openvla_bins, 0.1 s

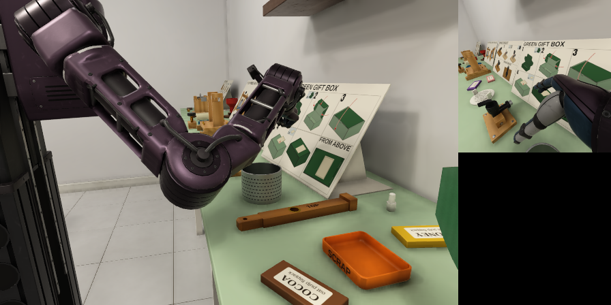R 103 -77 741, -38 52 77, 78 -26 57, 81, tips 13 -11 103, 20 89 104, 5 90 105, -8 33 56, -18 33 50. Base. Camera 296, -4 -97 -26

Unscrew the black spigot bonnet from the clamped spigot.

117 119 147 122 119 119 255 128 128 128 128 128 128 128 128 128 128 128 128 128 128 128 128 128 128
